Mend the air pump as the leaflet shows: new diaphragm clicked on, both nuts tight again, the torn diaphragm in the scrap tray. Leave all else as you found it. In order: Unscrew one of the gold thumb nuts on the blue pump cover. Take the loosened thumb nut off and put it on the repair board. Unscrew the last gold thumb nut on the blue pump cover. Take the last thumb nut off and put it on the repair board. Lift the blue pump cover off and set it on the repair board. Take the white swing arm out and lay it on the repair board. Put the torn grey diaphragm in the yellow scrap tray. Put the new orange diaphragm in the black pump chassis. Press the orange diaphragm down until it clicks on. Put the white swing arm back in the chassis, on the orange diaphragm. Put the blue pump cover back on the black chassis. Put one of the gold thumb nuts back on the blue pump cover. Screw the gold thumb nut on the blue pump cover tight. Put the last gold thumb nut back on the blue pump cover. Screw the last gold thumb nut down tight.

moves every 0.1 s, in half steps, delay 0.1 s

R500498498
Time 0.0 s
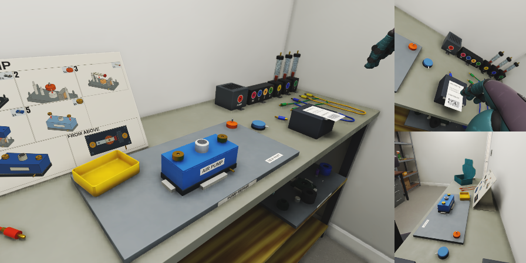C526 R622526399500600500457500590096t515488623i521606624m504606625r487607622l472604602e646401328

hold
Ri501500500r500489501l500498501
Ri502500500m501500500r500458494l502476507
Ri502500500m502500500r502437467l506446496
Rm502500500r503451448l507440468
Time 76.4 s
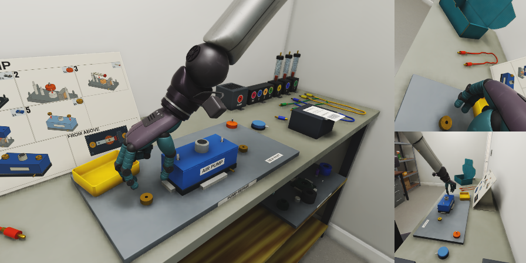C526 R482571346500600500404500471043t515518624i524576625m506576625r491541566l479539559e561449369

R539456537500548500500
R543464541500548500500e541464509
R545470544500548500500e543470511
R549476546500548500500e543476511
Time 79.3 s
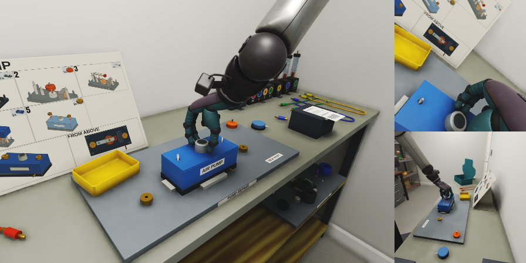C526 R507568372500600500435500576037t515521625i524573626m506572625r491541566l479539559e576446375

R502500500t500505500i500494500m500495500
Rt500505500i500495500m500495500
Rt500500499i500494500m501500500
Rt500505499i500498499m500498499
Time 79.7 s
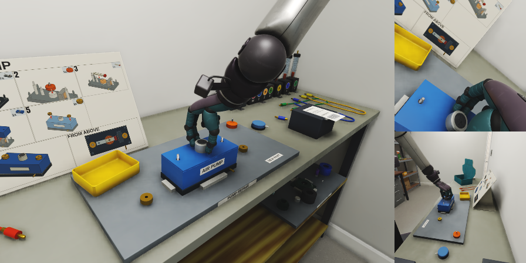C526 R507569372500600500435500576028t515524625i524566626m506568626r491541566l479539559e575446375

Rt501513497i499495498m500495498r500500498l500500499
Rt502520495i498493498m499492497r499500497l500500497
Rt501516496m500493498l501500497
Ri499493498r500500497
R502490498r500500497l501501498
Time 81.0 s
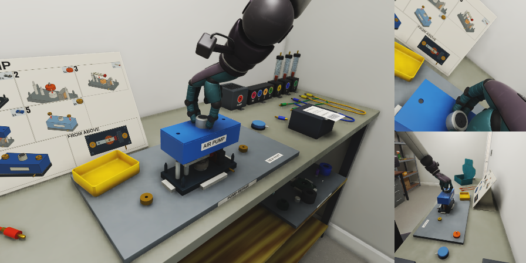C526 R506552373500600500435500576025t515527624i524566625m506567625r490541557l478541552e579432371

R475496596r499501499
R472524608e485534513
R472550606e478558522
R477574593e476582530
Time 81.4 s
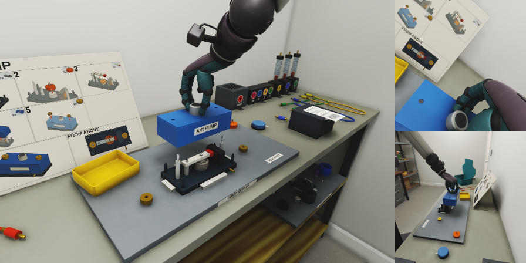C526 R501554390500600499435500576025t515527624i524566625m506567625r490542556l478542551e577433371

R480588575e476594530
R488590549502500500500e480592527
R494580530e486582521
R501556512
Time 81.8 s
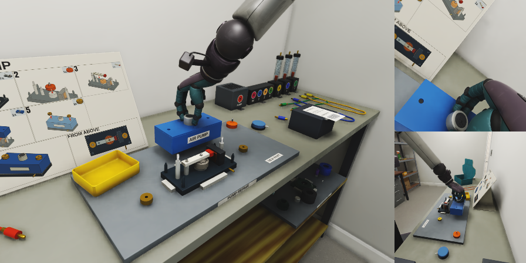C526 R499568400500600500435500576025t515527624i524566625m506567625r490542556l478542551e574447375

R502532504t501515496i499492498m500492497r500501500
R502514500t500505499i500497499m500497499
R502506500t500499500i500501500m500501500r500499500
Rt500497500i500503500m500503500r500499500
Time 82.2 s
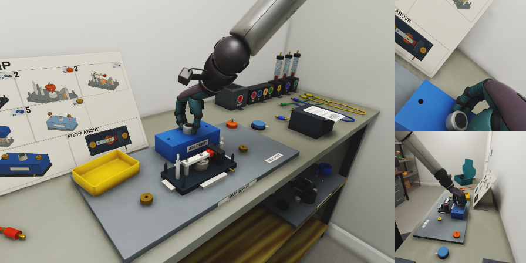C526 R498572401500600500435500576027t515525624i524567625m506567625r490542556l478542551e574451376

Rt500496500i500505500m500505500
Rt500492500i500509500m500509500r500500503l500498504
Rt500494500i500507500m500506500r500499504l500499503
Rm501503500r500499507l501498505
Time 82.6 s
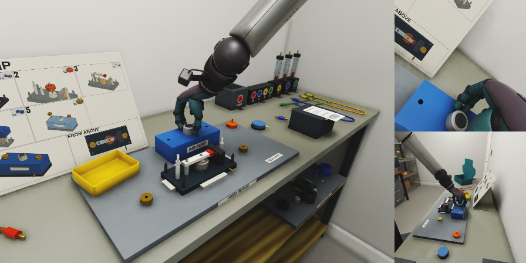C526 R498572401500600500435500576042t515518624i524575625m506576625r490541559l478540554e574452376

Rl501500503
R504494498r500500504l500500503
R504476498l500500502
R504458494r500500502
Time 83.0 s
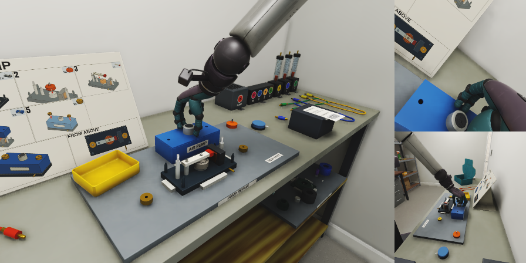C526 R498572401500600500435500576044t515517624i524576625m507576625r490541564l478540558e574451376

R506452472l501500501
R510460445l501500501
R517478409e512480499
R523496383t500505500i499495500m500495500l500499501e508498503
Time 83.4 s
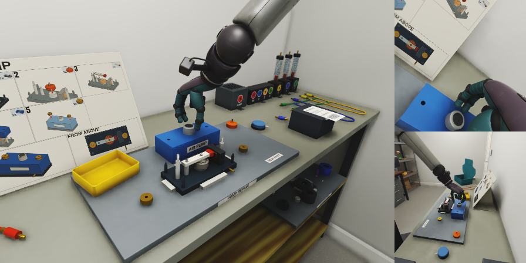C526 R499566396500600500435500576044t515517624i524576625m507576625r490541566l479540559e574445375

R524510371e502514506
R524518373t500505500i500495500m500495500e494524506
R520522399t500504500i500496500m500496500
R514520427i500499500m500499500
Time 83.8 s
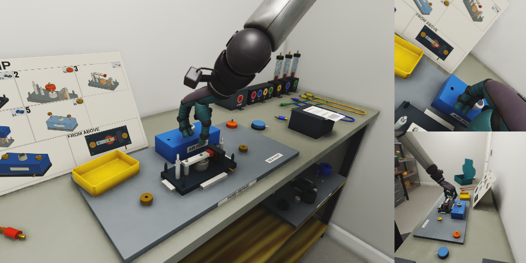C526 R503568375500600500435500576032t515523624i524570625m506570625r490541566l478539559e575447376

R509514459t501509498i499496499m500496498r500500498l501501499
Rt500503500i500499500m500498500r500499500l501500500
Rt500508498i500496499m500495499r500500499l500500499
Rt499500500i500500501m500500501r500500501l500500501
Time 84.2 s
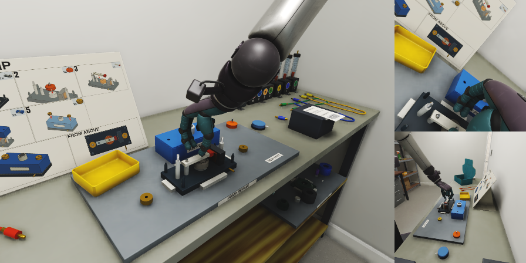C526 R504570370500600500435500576023t515529624i523567625m506566625r490540565l479539559e574449376

Rt500496501i500501501m500502501
hold
R502502500
R502512500m500501500
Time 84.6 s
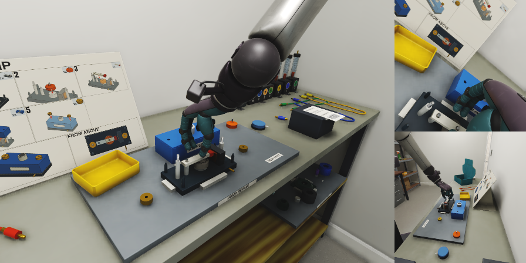C526 R504570369500600500435500576028t515525625i523568626m506568625r490540566l479539560e573449376

R504524500
R504528500500498500500
R504526498t500506500i500494500m500495500
R502518498
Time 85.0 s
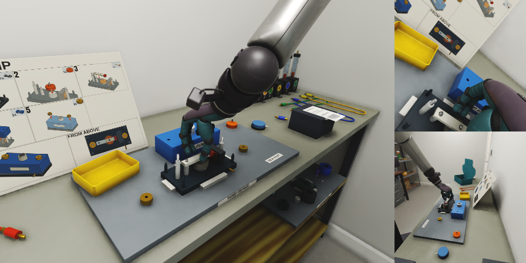C526 R504573370500600500435500576028t515525625i523568626m507568625r490540566l479539560e573452376

R502510498t500506500i500494500m500495500
Rt500505500i500494500m500494500
R502500500t500505500i500494500m500495500
Rt500505500m500494500
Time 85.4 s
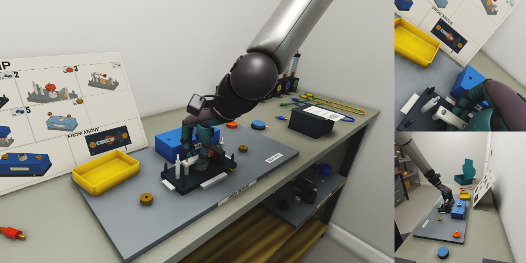C526 R504575370500600500434500575013t515532625i524560626m507561626r490540566l479539560e572454376

Rt500503499i500497499m500498499
Rt500508497i499495498m500497498r500500499l500500499
Rt501512495i499494497m499496497r500500497l501500497
Rt501512496i499494498
Rt501511497r500500497l501501497
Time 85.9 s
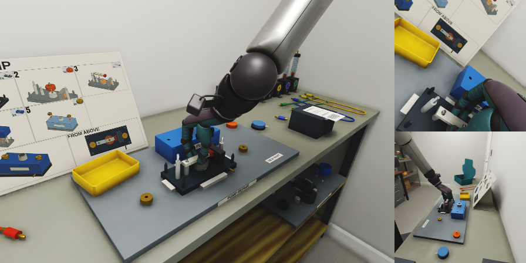C526 R504575370500600500434500575011t515533624i524559626m506560625r490540564l479539558e572454376

Rr500500497
R502492498t501510497l500500498
R502484498r500500497l500500498
R502472498
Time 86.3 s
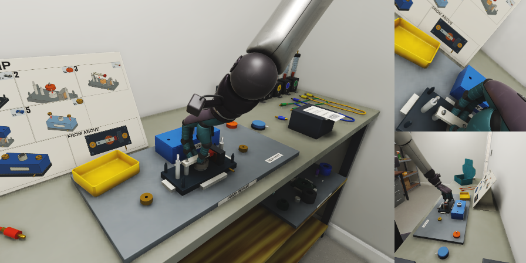C526 R504575370500600500434500575011t515533624i524559626m506560625r490540561l479540555e572454376

R502460496r500501497l500501498
R499446486e505458490
R496438470r500501498l500501498e501452486
R489452439e481468483
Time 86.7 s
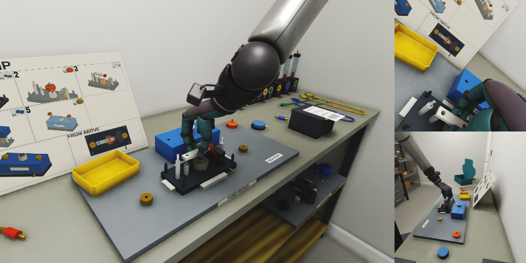C526 R504570369500600500434500575011t515533624i524559626m506560625r490541558l478541553e573449375

R483476408e458494479
R478510388r500501499l500501499e435530479
R477540382
R478568390
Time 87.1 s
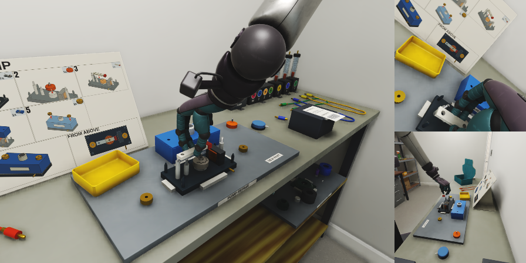C526 R501565357500600500434500575011t515533624i524559626m506560625r490542557l478542551e568447372

R483588404
R489592431
R495584456e459586483
R498558476
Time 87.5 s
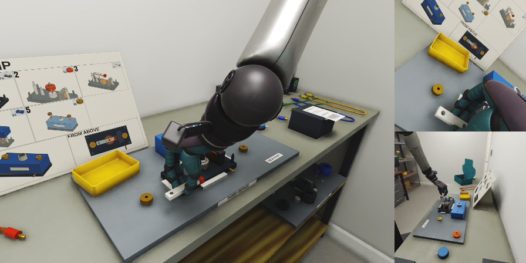C526 R497579341500600500434500575011t515533624i524559626m506560625r490542556l478542551e554464368

R501534490t501508498i499495498m500497499r500501500
R502516496t500503500i500498500m500499500
Rt500499500i500501500m500501500r500499500
Rt500497500i500504500m500503500r500499500
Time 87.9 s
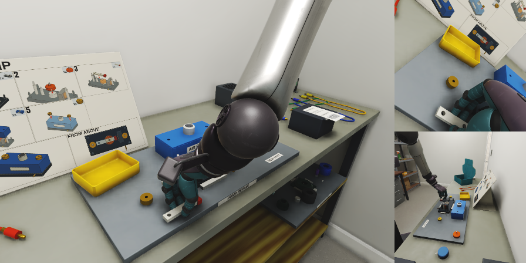C526 R497585339500600500434500575012t515533625i524559626m506560625r490543556l478542551e553468367

Rt500495500i500506500m500505500
R502502498t500491500i500512500m500508500r500499504l501498502
Rt500490500i500512500m500506500l500499503
Rt500490500i500510500r500499507l501498505
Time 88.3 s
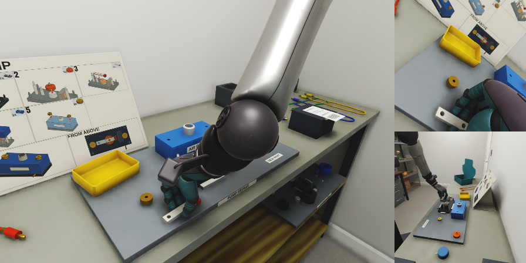C526 R497585339500600500434500575023t515528624i524566625m506567625r491541558l478541552e552468367

Rt501492500i500506500l500499503
R502498500t500499500r499500504l501498503
R502486500t500503500l500499503
R504468502t500495500i500511499m501511500r500500502
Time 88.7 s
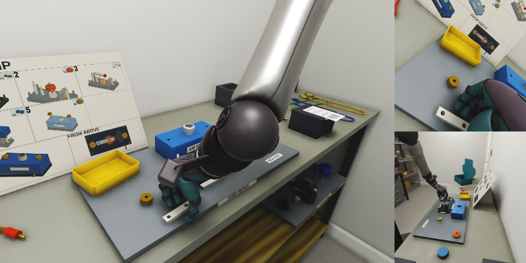C526 R497585338500600500434500575034t515521624i523572625m506568625r490540564l479539556e552468367

R505434508i500509500m500511500
R510406521i500504500m500508500l500500501e533414513
R518392550i500498501m500502500e559400521
R526398578e578398526
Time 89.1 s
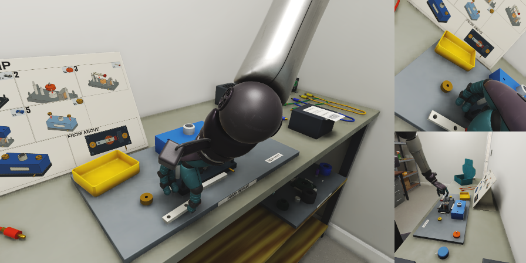C526 R497575340500600500434500575049t515516624i524580625m506579625r490540566l478539559e557457369

R536426607e590414529
R541456625e592438529
R540494629e582472530
R539520621e568502529
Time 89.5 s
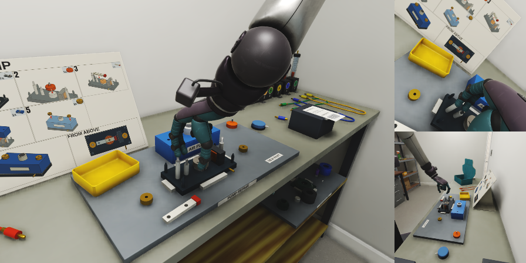C526 R502564357500600500434500575048t515516624i524578626m506579625r490540566l478539559e571445373

R529536590
R520540558
R512528527
hold
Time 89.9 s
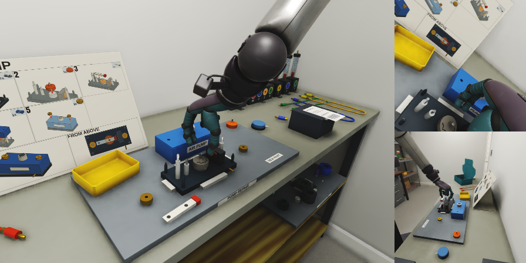C526 R506569371500600500434500575048t515516624i524578626m506579625r490540566l478539559e577449377

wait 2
R502500500
hold
R502502500
R502508498500502500500
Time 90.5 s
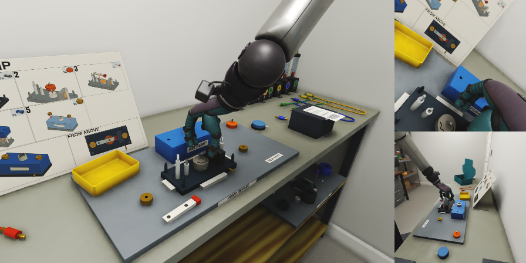C526 R507571372500600500434500575048t515516624i524578626m506579625r490540566l478539559e577450377

R502520498
R502534498
R502544500
R502540500
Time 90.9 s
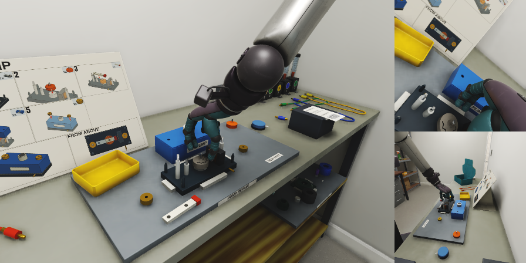C526 R507574372500600500435500576048t515516624i524578626m506579625r490540566l478539559e575454377

R502528500t500505500i500495500m500494500
R502516498m500490500
R502508498i500495500m500495500
R502504498t500503500i500494500m500495500
